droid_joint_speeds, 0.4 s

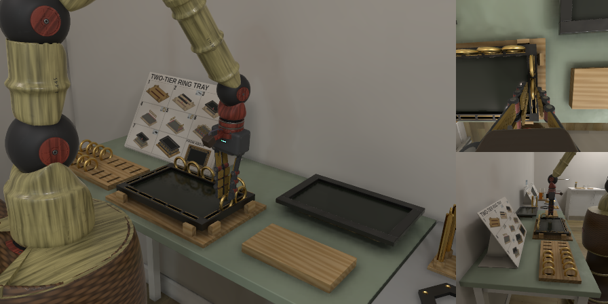R joints 8 4 40 103 6 34 -16, 491 -46 77, 0 6 -100, 7 -100 -6, 19. Torso joints 248. Base. Camera -325 -807 635, 68 63 -37, 69 -73 2

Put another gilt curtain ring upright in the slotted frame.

[-0.41, -0.16, -0.05, 0.13, -0.01, 0.07, 0.42, 0.82, 0.000, 0.000, 0.000, 0.000]
